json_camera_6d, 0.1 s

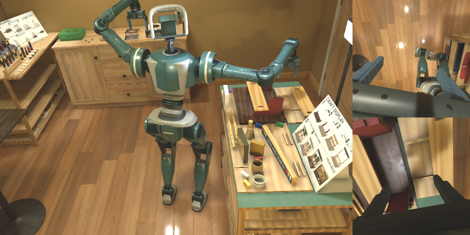R 672 -253 1887, 8 80 60, 100 -4 -7, 88. L -254 -602 2094, 9 80 59, 95 12 -30, 110. Base. Camera 2014, -9 -80 -59
{"right": {"position": [0.672, -0.253, 1.887], "rotation": [0.028, -0.603, 0.797, 0.997, -0.045, -0.069], "gripper": 0.088}, "left": {"position": [-0.254, -0.602, 2.094], "rotation": [0.306, -0.589, 0.748, 0.948, 0.117, -0.295], "gripper": 0.110}, "base": [0.000, 0.000, 0.000]}

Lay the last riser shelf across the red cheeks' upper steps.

{"right": {"position": [0.729, -0.251, 1.885], "rotation": [0.028, -0.599, 0.800, 0.996, -0.054, -0.075], "gripper": 0.088}, "left": {"position": [-0.253, -0.602, 2.094], "rotation": [0.306, -0.589, 0.748, 0.948, 0.117, -0.295], "gripper": 0.110}, "base": [0.000, 0.000, 0.000]}
